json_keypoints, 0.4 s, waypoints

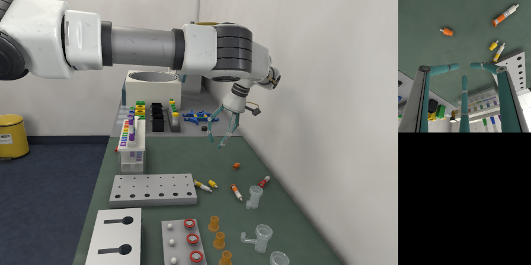R 384 -701 119, 10 23 -97, -49 86 15, 32, tips 0 -22 199, 19 11 199, -20 11 199. Base. Camera -460 -444 541, 89 -19 -40, -18 -98 8
{"arm": {"points": [372.0, -729.1, 234.9, 396.5, -723.8, 114.7, 370.9, -679.2, 122.7], "thumb": [0.0, -22.1, 199.0], "index": [19.4, 11.4, 199.3], "middle": [-19.6, 11.4, 199.1]}, "base": [0.0, 0.0, 0.000]}

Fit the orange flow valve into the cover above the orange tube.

{"arm": {"points": [372.9, -765.1, 198.9, 380.9, -798.1, 80.8, 390.5, -746.9, 78.7], "thumb": [0.0, -21.4, 199.0], "index": [19.1, 11.3, 199.4], "middle": [-19.6, 11.4, 199.7]}, "base": [-0.1, -0.2, 0.000]}
